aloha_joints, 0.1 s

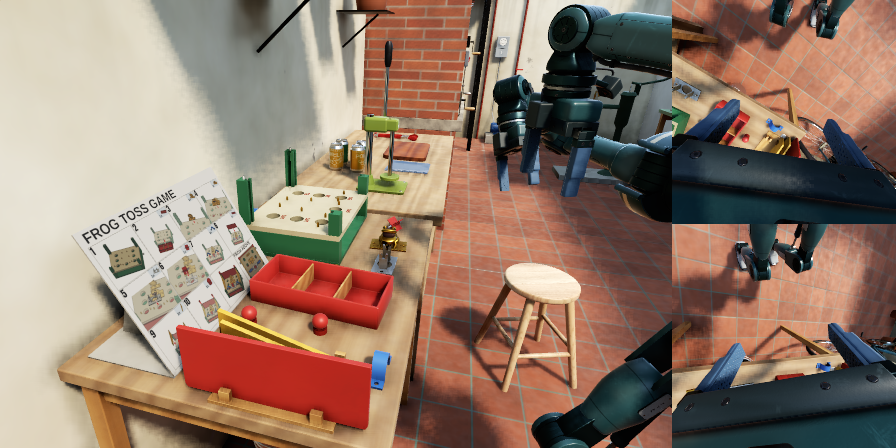R joints 104 88 -75 117 -52 101 -142, 308 -318 270, -3 44 -90, -2 90 44, 110. L joints 134 -1 -102 66 -45 97 -114, 412 -60 369, 0 0 -100, 0 100 0, 110. Torso joints 337. Base. Camera 806 540 563, -9 -91 -40, -100 10 1
[2.334, -0.020, -1.780, 1.153, -0.790, 1.701, -1.998, 1.00, 1.810, 1.535, -1.303, 2.047, -0.912, 1.769, -2.471, 1.00, 0.337, 0.000, 0.000, 0.000]

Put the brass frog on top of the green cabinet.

[2.338, -0.021, -1.783, 1.148, -0.786, 1.704, -2.002, 1.00, 2.233, 1.452, -1.729, 2.063, -0.942, 1.760, -2.439, 1.00, 0.335, 0.000, 0.000, 0.000]
